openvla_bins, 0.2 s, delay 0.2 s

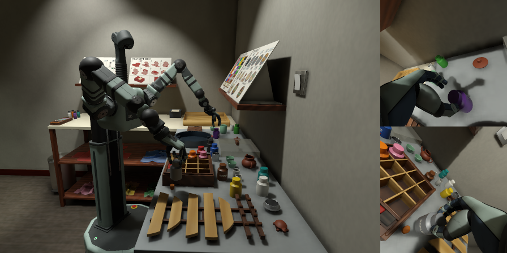R -54 139 874, -1 97 25, 100 2 -5, 25, tips 13 19 105, 20 56 106, 5 56 106, -8 34 51. L 191 -11 1612, 12 98 13, -71 17 -69, 48, tips 13 -9 104, 20 -69 105, 6 -70 105, -8 -34 55. Base. Camera 1282, 1 -97 -25

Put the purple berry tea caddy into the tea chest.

130 119 164 128 134 130 33 128 128 128 128 128 128 128 128 128 128 129 127 128 128 128 132 128 134 152 128 128 128 128 128 128 128 128 128 128 128 128 128 128 128
